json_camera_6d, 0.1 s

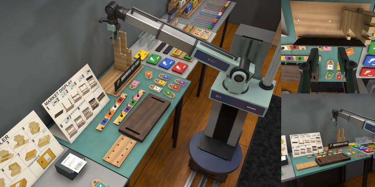R -179 -364 1873, 0 72 69, 42 -63 65, 36. Base. Camera 2148, 0 -73 -68
{"arm": {"position": [-0.179, -0.364, 1.873], "rotation": [-0.906, -0.297, 0.303, 0.424, -0.626, 0.655], "gripper": 0.036}, "base": [0.000, 0.000, 0.000]}

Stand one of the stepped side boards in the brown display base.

{"arm": {"position": [-0.170, -0.408, 1.921], "rotation": [-0.886, -0.323, 0.332, 0.463, -0.612, 0.641], "gripper": 0.036}, "base": [0.000, 0.000, 0.000]}
